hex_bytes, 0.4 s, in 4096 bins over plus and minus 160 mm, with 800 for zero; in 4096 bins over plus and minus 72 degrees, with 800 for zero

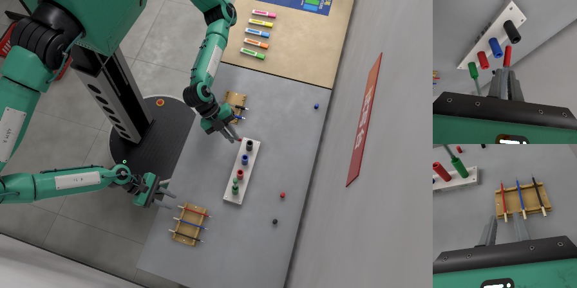R -215 1220 305, 74 62 -25, -32 0 -95, 30. L 9 1142 508, 56 72 -42, 83 -46 32, 11. Base. Camera 2142, -4 92 39, 100 4 0

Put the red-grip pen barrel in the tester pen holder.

800800800800800800BA75697128EC8517E44FAFFF800800800
